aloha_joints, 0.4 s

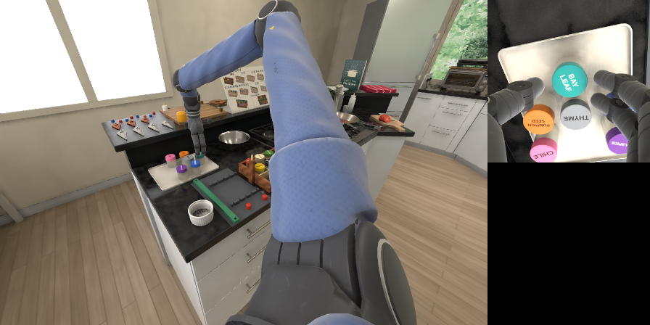R joints -38 132 11 83 -58 35 -34, 760 -715 85, 1 0 -100, -83 56 -1, 58, tips 0 -41 177, 15 39 178, -15 39 178. Torso joints 625. Base. Head -59 31. Camera 102 -86 544, 44 -73 -52, -86 -52 0
[-0.664, 2.306, 0.198, 1.447, -1.014, 0.614, -0.591, 0.38, 0.000, -0.041, 0.177, 0.015, 0.039, 0.178, -0.015, 0.039, 0.178, 0.625, 0.000, 0.000, 0.000, -1.027, 0.544]

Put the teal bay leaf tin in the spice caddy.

[-0.685, 2.295, 0.202, 1.452, -0.993, 0.594, -0.580, 0.28, 0.000, -0.030, 0.177, 0.015, 0.029, 0.178, -0.015, 0.029, 0.178, 0.625, 0.000, 0.000, 0.000, -1.027, 0.544]
